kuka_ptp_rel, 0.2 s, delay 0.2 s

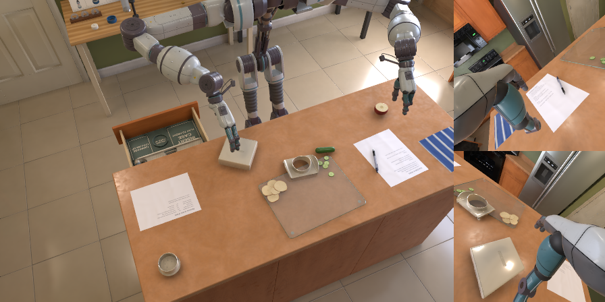R joints 35 93 -33 127 59 -54 47, 539 -447 362, 2 -2 -100, 100 0 2, 119, tips 21 -40 134, 30 155 135, 6 156 135. L joints 60 67 -47 112 58 -56 27, 703 342 377, 17 -5 -98, -95 25 -17, 58, tips 21 -5 153, 21 -111 154, 8 -54 93. Torso joints 551. Base. Camera 1580 -795 1681, -58 19 -79, 37 93 -5

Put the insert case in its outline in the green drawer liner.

R: PTP_REL {A1 1.21, A2 -5.69, A3 -2.96, A4 1.27, A5 -6.38, A6 -12.66, A7 12.98}
R: GRIP(118.6)
L: PTP_REL {A1 0.22, A2 0.15, A3 0.19, A4 0.29, A5 0.03, A6 -0.15, A7 0.12}
L: GRIP(57.8)
SET_torso({t1 -1.3})
